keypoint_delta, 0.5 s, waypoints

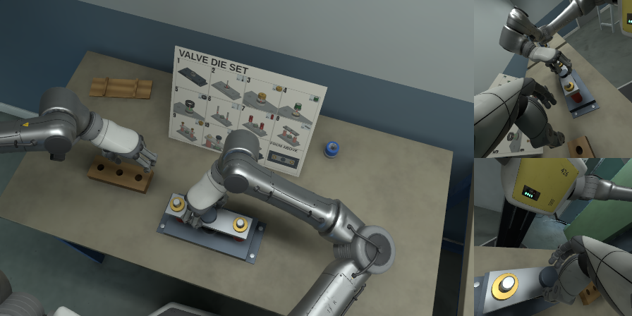R -77 1005 306, 0 100 0, -84 0 -55, 50, tips 13 18 134, 26 84 135, 7 84 136, -11 46 65. L -266 944 414, 0 100 0, -99 0 15, 59, tips 12 -13 134, 25 -88 135, 7 -89 136, -11 -43 72. Base. Camera 1157, 0 91 41, 100 1 0

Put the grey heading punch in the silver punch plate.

R557438438509500504492500495t499495500i500505500m500505500r500499506 L500500499496499501505499500t500500500i500500500m500500500r500500500 B500500500
